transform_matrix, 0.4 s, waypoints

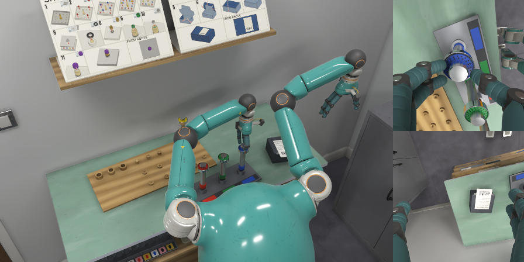R 341 -490 405, 0 0 -100, 0 100 0, 126, tips 0 -75 146, 12 74 147, -12 74 147. L 456 -138 197, 0 -1 -100, -99 12 0, 31, tips 0 24 145, 12 -24 147, -12 -23 147. Base. Camera -671 374 1376, 72 -19 -67, -26 -96 -1
right matrix: -1.000 0.001 0.003 0.341 0.001 1.000 -0.002 -0.490 -0.003 -0.002 -1.000 0.405; gripper: 0.126; thumb: 0.000 -0.075 0.146; index: 0.012 0.074 0.147; middle: -0.012 0.074 0.147
left matrix: -0.116 -0.993 0.001 0.456 -0.993 0.116 -0.006 -0.138 0.006 -0.002 -1.000 0.197; gripper: 0.031; thumb: 0.000 0.024 0.145; index: 0.012 -0.024 0.147; middle: -0.012 -0.023 0.147
base: 0.000 0.000 0.000

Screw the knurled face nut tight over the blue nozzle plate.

right matrix: -1.000 0.000 0.000 0.342 0.000 1.000 0.000 -0.490 0.000 0.000 -1.000 0.404
left matrix: 0.682 -0.731 -0.002 0.458 -0.731 -0.682 -0.006 -0.140 0.002 0.006 -1.000 0.197; gripper: 0.032; thumb: 0.000 0.025 0.145
